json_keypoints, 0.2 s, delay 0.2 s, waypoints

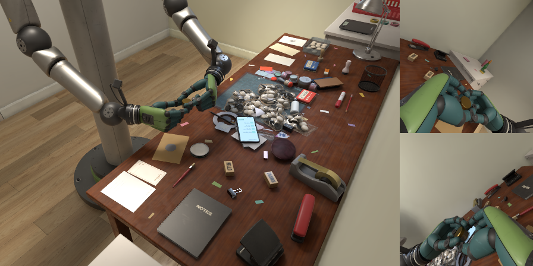R 562 58 124, 7 100 -5, 99 -7 8, 12, tips 15 29 124, 15 66 125, 7 45 62, -10 43 56, -22 42 51. L 561 60 138, -16 -96 -22, -99 17 -3, 13, tips 16 -28 125, 17 -68 126, 7 -44 74, -10 -40 66, -21 -39 59. Camera 1168 -361 648, -59 47 -65, 62 79 0
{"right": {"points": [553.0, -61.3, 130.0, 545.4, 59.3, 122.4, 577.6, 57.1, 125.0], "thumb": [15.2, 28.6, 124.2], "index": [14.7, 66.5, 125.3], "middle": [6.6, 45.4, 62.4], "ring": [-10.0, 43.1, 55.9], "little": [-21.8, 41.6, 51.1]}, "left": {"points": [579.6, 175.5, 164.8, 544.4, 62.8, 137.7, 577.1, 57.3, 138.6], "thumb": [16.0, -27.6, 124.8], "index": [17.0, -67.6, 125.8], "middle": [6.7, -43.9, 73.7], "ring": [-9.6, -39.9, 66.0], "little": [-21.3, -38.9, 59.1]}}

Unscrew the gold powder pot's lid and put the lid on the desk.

{"right": {"points": [553.0, -61.1, 129.9, 551.5, 59.1, 122.9, 571.4, 57.8, 124.5], "thumb": [16.8, 48.2, 118.3], "index": [17.6, 47.6, 119.4], "middle": [6.6, 45.5, 62.4], "ring": [-10.4, 42.9, 56.2], "little": [-21.2, 40.8, 51.2]}, "left": {"points": [579.8, 175.5, 165.4, 551.1, 61.8, 138.3, 570.8, 58.4, 138.7], "thumb": [16.8, -47.6, 120.6], "index": [20.3, -55.4, 122.2], "middle": [6.6, -43.9, 73.7], "ring": [-9.7, -40.1, 65.5], "little": [-21.2, -39.5, 58.4]}}
